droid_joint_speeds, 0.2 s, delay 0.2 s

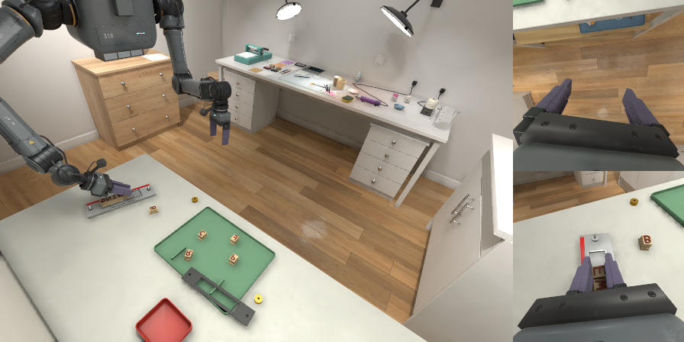R joints 52 59 -112 80 3 29 -145, 426 -278 846, 28 74 -61, 96 -22 16, 25. L joints 15 -6 -11 94 11 -104 80, 520 125 977, 8 -12 -99, -98 19 -10, 94. Torso joints 645. Base. Camera 1246 -522 1580, -47 62 -63, 74 66 10

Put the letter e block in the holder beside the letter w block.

[0.00, 0.00, -0.01, 0.00, -0.02, 0.02, 0.02, 0.76, 0.00, 0.00, 0.00, 0.00, 0.00, 0.00, 0.00, 0.00, 0.000, 0.000, 0.000, 0.00]
